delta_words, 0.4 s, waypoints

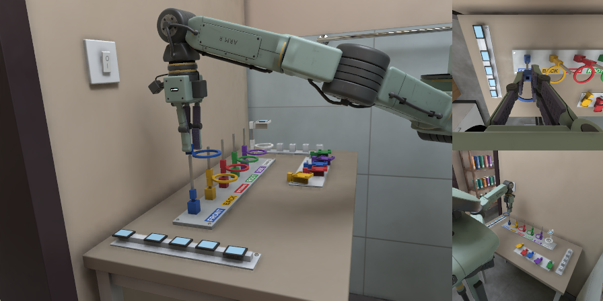R -91 147 734, 1 100 0, 38 0 93, 13. Base. Camera 324, -1 22 97, 100 5 0

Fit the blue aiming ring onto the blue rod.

R down 25 tipaway 0 close 13
